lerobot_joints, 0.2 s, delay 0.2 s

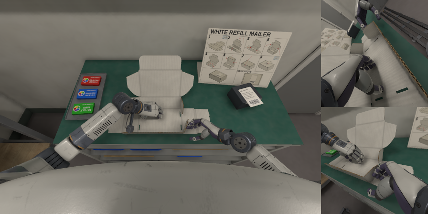R joints -23 44 -17 117 69 -30 14, 343 -142 850, -11 71 -69, 99 15 0, 41, tips 15 18 124, 20 73 125, 4 76 125, -13 76 122, -27 78 110. L joints 17 27 -44 103 47 -62 -47, 441 50 819, 21 4 -98, -9 100 2, 66, tips 15 -6 125, 21 -87 125, 4 -88 126, -13 -88 121, -28 -90 109. Torso joints 791. Base. Head 0 60. Camera 114 1 1486, 50 0 -86, 0 -100 0
{"right_j1.pos": -22.7, "right_j2.pos": 43.7, "right_j3.pos": -16.8, "right_j4.pos": 116.8, "right_j5.pos": 68.5, "right_j6.pos": -30.0, "right_j7.pos": 13.6, "right_grip.pos": 43, "right_thumb_x.pos": 15.4, "right_thumb_y.pos": 18.3, "right_thumb_z.pos": 124.1, "right_index_x.pos": 20.4, "right_index_y.pos": 73.5, "right_index_z.pos": 125.1, "right_middle_x.pos": 3.9, "right_middle_y.pos": 75.7, "right_middle_z.pos": 125.4, "right_ring_x.pos": -12.6, "right_ring_y.pos": 75.9, "right_ring_z.pos": 121.8, "right_little_x.pos": -27.4, "right_little_y.pos": 77.6, "right_little_z.pos": 109.6, "left_j1.pos": 17.0, "left_j2.pos": 27.0, "left_j3.pos": -44.2, "left_j4.pos": 103.0, "left_j5.pos": 47.0, "left_j6.pos": -61.7, "left_j7.pos": -46.9, "left_grip.pos": 69, "left_thumb_x.pos": 15.2, "left_thumb_y.pos": -6.2, "left_thumb_z.pos": 124.7, "left_index_x.pos": 20.9, "left_index_y.pos": -87.5, "left_index_z.pos": 125.0, "left_middle_x.pos": 4.1, "left_middle_y.pos": -87.7, "left_middle_z.pos": 125.5, "left_ring_x.pos": -12.6, "left_ring_y.pos": -88.2, "left_ring_z.pos": 121.4, "left_little_x.pos": -27.7, "left_little_y.pos": -89.6, "left_little_z.pos": 109.0, "t1.pos": 790.7, "forward.pos": 0.0, "left.pos": 0.0, "turn_left.pos": 0.0, "pan.pos": 0.1, "tilt.pos": 59.9}

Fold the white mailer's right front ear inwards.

{"right_j1.pos": -24.7, "right_j2.pos": 32.2, "right_j3.pos": -16.3, "right_j4.pos": 120.1, "right_j5.pos": 48.7, "right_j6.pos": -34.0, "right_j7.pos": 25.7, "right_grip.pos": 19, "right_thumb_x.pos": 15.4, "right_thumb_y.pos": 29.3, "right_thumb_z.pos": 124.2, "right_index_x.pos": 21.4, "right_index_y.pos": 62.2, "right_index_z.pos": 125.0, "right_middle_x.pos": 3.9, "right_middle_y.pos": 61.9, "right_middle_z.pos": 124.8, "right_ring_x.pos": -12.6, "right_ring_y.pos": 62.5, "right_ring_z.pos": 121.8, "right_little_x.pos": -27.3, "right_little_y.pos": 67.6, "right_little_z.pos": 109.5, "left_j1.pos": 17.3, "left_j2.pos": 26.1, "left_j3.pos": -45.1, "left_j4.pos": 101.6, "left_j5.pos": 45.3, "left_j6.pos": -62.3, "left_j7.pos": -46.4, "left_grip.pos": 74, "left_thumb_x.pos": 15.3, "left_thumb_y.pos": -6.0, "left_thumb_z.pos": 124.7, "left_index_x.pos": 22.7, "left_index_y.pos": -96.4, "left_index_z.pos": 124.6, "left_middle_x.pos": 4.2, "left_middle_y.pos": -87.5, "left_middle_z.pos": 125.5, "left_ring_x.pos": -12.6, "left_ring_y.pos": -88.1, "left_ring_z.pos": 121.4, "left_little_x.pos": -27.6, "left_little_y.pos": -89.5, "left_little_z.pos": 109.1, "t1.pos": 790.0, "forward.pos": 0.0, "left.pos": -0.1, "turn_left.pos": 0.0, "pan.pos": 0.1, "tilt.pos": 59.9}
